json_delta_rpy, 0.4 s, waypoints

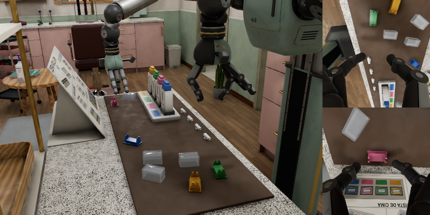R 643 -291 845, -1 0 -100, -12 99 1, 58, tips 0 -39 145, 23 102 129, 0 37 147, -23 103 129. L 453 279 975, -1 0 -100, 98 -18 -1, 38, tips 0 29 145, 23 -102 130, 0 -27 147, -23 -100 132. Base. Camera 765 953 1231, -24 -90 -37, -96 26 -3

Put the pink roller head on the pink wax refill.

{"right": {"position": {"x": 14.1, "y": 3.1, "z": -20.8}, "rotation": {"roll": 0.0, "pitch": -0.7, "yaw": -6.2}, "grip": 0.47, "thumb": {"thumb_x": 0.0, "thumb_y": -0.4, "thumb_z": 0.0}, "index": {"index_x": 0.0, "index_y": 0.1, "index_z": -0.1}, "middle": {"middle_x": 0.0, "middle_y": 0.4, "middle_z": 0.0}, "ring": {"ring_x": 0.0, "ring_y": 0.1, "ring_z": -0.2}}, "left": {"position": {"x": -0.1, "y": -0.2, "z": 0.2}, "thumb": {"thumb_x": 0.0, "thumb_y": -0.1, "thumb_z": 0.1}, "index": {"index_x": 0.0, "index_y": 0.3, "index_z": 0.1}, "middle": {"middle_x": 0.0, "middle_y": 0.1, "middle_z": 0.1}, "ring": {"ring_x": 0.0, "ring_y": -4.3, "ring_z": -4.2}}}
